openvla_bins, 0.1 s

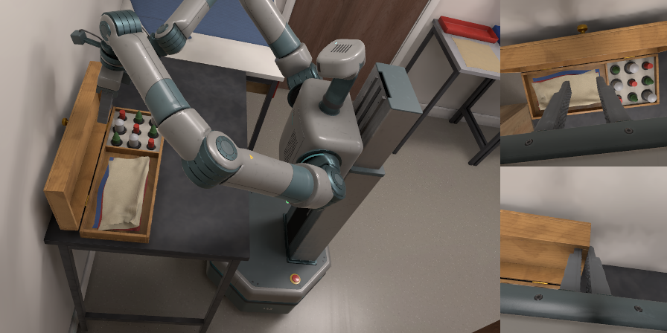R -457 -288 1256, -88 31 35, -2 -78 62, 8. L -374 -143 1047, -39 58 71, -3 -78 62, 45. Base. Camera 1054, 23 -61 -76

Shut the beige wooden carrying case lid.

130 128 128 128 124 131 11 125 127 128 128 128 128 89 128 128 128
